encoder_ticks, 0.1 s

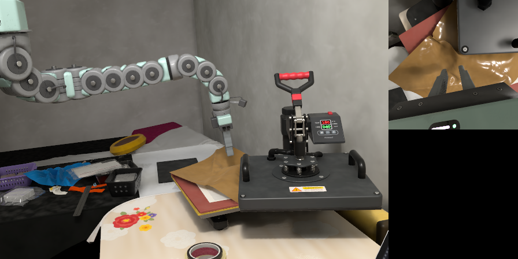R joints -38 30 22 2 1 -30 2, 804 58 944, 12 0 -99, -15 -99 -2, 30. Torso joints 275. Base. Camera 423 -1310 1382, 18 95 -24, 98 -20 -8
1619,2390,2300,2068,2055,1706,2075,30,275,0,0,2048

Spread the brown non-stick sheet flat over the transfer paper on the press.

1693,2391,2259,2061,2044,1703,2081,52,275,0,0,2048
